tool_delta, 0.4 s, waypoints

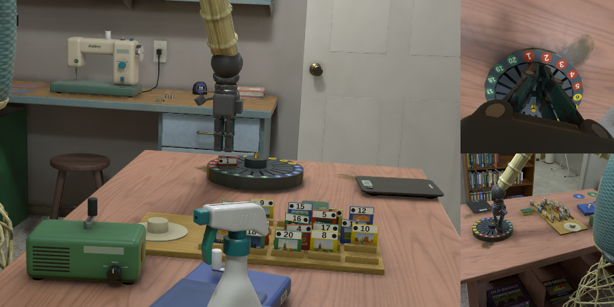R 0 414 2017, 0 100 0, 20 0 98, 8. Base. Camera 1271, 1 21 98, 100 -4 0

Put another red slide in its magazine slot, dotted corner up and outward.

R462407473500500554501 B500500500
